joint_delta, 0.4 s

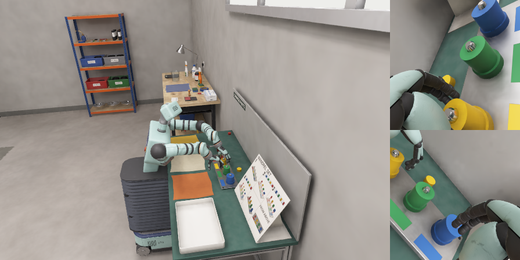R joints 52 132 -32 135 111 -45 51, 443 -340 131, 0 0 -100, 100 9 1, 64, tips 13 1 105, 18 78 105, 3 77 105. L joints 100 19 -63 86 82 -87 72, 539 -156 55, -1 -1 -100, -76 65 0, 56, tips 13 -5 105, 18 -74 105, 3 -73 105. Torso joints 123. Base. Camera 189 -1733 1131, 8 89 -45, 99 -12 -4

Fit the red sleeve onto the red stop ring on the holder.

R499500501500500499501501t500500500i500500500m500500500 L540530523516562457519499t500500500i500500500m500500500 B500500500
